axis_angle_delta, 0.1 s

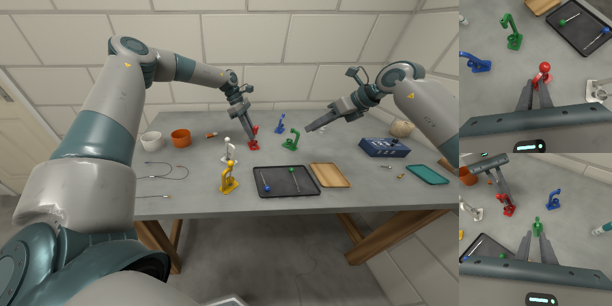R 747 66 985, 20 57 -80, 87 -48 -13, 22. L 703 292 898, 5 -50 -86, -99 -11 0, 14. Camera 128 48 1285, 65 42 -63, 54 -84 0

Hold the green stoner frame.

right position: 0.6 -0.3 -0.8; rotation: 0.04 -0.64 0.77 9.7
left position: 0.0 0.0 0.0; gripper: 0.0
